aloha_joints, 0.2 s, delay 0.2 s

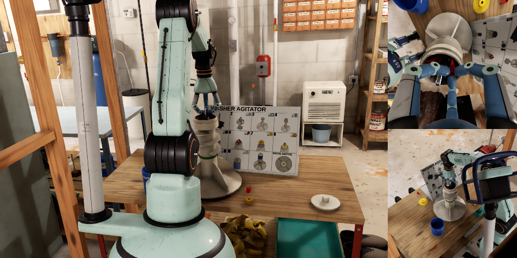R joints -2 9 99 -1 62 48, 443 16 1024, -1 -1 -100, 70 -71 0, 10, tips 0 -14 132, 12 7 131, -11 5 132. Torso joints 223. Base. Camera -775 -281 1409, 90 26 -33, 26 -96 -7
[-0.041, 0.166, 1.731, -0.013, 1.084, 0.838, 0.07, 0.000, -0.014, 0.132, 0.012, 0.007, 0.131, -0.011, 0.005, 0.132, 0.223, 0.000, 0.000, 0.000]

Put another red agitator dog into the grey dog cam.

[-0.040, 0.171, 1.742, -0.014, 1.067, 0.838, 0.00, 0.000, -0.012, 0.131, 0.009, 0.005, 0.130, -0.010, 0.004, 0.131, 0.223, 0.000, 0.000, 0.000]
